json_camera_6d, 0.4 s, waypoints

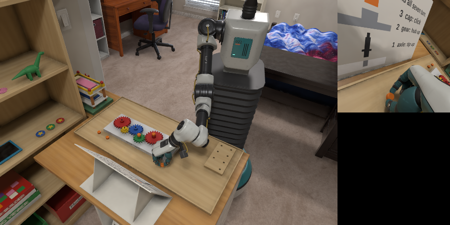R -32 228 1022, -1 76 65, -100 0 -1, 6, tips 15 30 124, 16 58 125, 7 44 72, -10 41 64, -21 40 58. Base. Camera 886, 1 -76 -65
{"arm": {"position": [-0.032, 0.228, 1.022], "rotation": [0.010, 0.648, -0.761, -1.000, 0.002, -0.011], "gripper": 0.006, "thumb": [0.015, 0.030, 0.124], "index": [0.016, 0.058, 0.125], "middle": [0.007, 0.044, 0.072], "ring": [-0.010, 0.041, 0.064], "little": [-0.021, 0.040, 0.058]}, "base": [0.000, 0.000, 0.000]}

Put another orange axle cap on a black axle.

{"arm": {"position": [-0.072, 0.151, 1.035], "rotation": [0.009, 0.650, -0.760, -1.000, 0.001, -0.011], "gripper": 0.000, "thumb": [0.016, 0.042, 0.121], "index": [0.017, 0.048, 0.121], "middle": [0.007, 0.044, 0.067], "ring": [-0.010, 0.041, 0.061], "little": [-0.021, 0.040, 0.054]}, "base": [-0.001, 0.000, 0.000]}
